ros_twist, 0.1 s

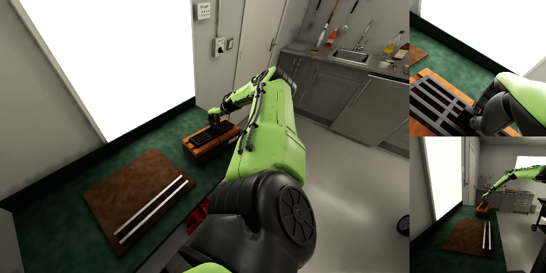R 382 -680 177, 0 7 -100, 95 -30 -2, 6, tips 15 37 124, 19 58 126, 3 57 125, -12 52 122. Base. Head -60 45. Camera 91 -73 759, 35 -62 -70, -87 -49 0

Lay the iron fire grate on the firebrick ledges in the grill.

twist: {linear: {x: 0.012, y: -0.014, z: -0.008}, angular: {x: 0.00, y: 0.00, z: 0.00}}
gripper: {position: 0.000}
thumb: {thumb_x: 0.000, thumb_y: 0.000, thumb_z: 0.000}
index: {index_x: 0.000, index_y: 0.000, index_z: 0.000}
middle: {middle_x: 0.000, middle_y: 0.000, middle_z: 0.000}
ring: {ring_x: 0.000, ring_y: 0.000, ring_z: 0.000}
cmd_vel: {linear: {x: 0.000, y: 0.000}, angular: {z: 0.00}}
head: {pan: 0.00, tilt: 0.00}
